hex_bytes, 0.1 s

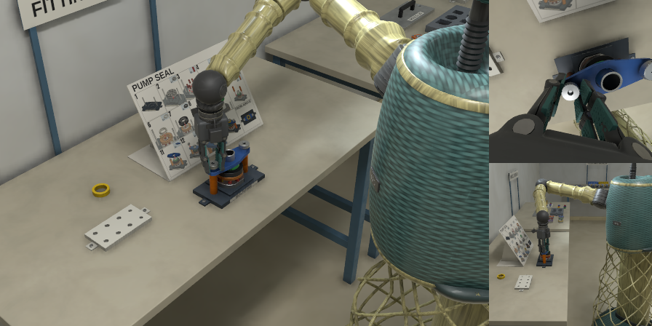R -87 992 1386, 0 100 1, 95 0 30, 27. Base. Camera 1112, 0 58 81, 100 0 0

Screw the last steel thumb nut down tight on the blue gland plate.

8008008007FE80192DC9E800800800
